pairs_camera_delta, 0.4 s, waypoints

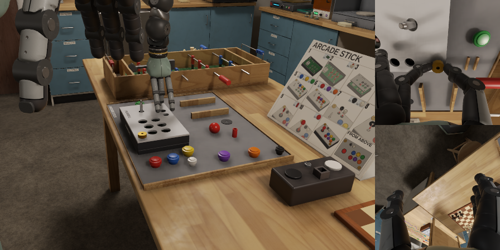R -95 -56 318, -2 90 43, 23 -42 88, 126, tips 0 -75 145, 23 74 147, 0 74 147, -23 74 147. L -96 -87 1164, -2 90 44, -29 -42 86, 18, tips 0 19 145, 23 -91 139, 0 -16 146, -23 -91 138. Base. Camera 507, 2 -90 -44

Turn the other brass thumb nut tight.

R: position x=+0 y=+0 z=+0 | L: position x=+0 y=+0 z=+0 rotation rx=-0.4 ry=+21.6 rz=+10.4 grip=-15 thumb thumb_x=+0 thumb_y=-15 thumb_z=-5 index index_x=+0 index_y=+11 index_z=+6 middle middle_x=+0 middle_y=+20 middle_z=-9 ring ring_x=+0 ring_y=+11 ring_z=+6 | base forward=+0 left=+0 turn_left=+0.0
